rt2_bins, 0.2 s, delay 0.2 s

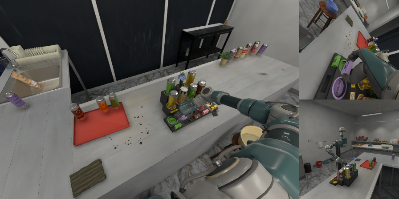R 416 -432 92, 23 6 -97, 12 99 9, 45, tips 15 15 124, 24 76 125, 6 76 125, -10 42 56, -22 41 51. Base. Head -28 46. Camera 123 -45 715, 61 -32 -72, -47 -88 0

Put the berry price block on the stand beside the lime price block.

0 122 118 116 128 126 133 175 128 128 128 128 128 128 128 128 128 128 128 128 128 128 128 128 128 128 128 128
